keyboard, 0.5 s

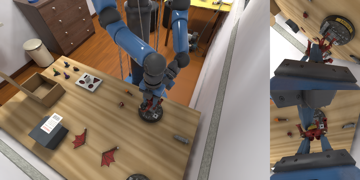R 49 542 304, -2 100 -6, 86 -2 -51, 37. L 56 566 354, -67 51 -54, 74 51 -43, 0. Base. Camera 687, -3 83 56, 100 4 0

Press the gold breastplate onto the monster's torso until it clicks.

R> a2 r5 s11 k2 x37 L> d2 f7 w11 i1 e1
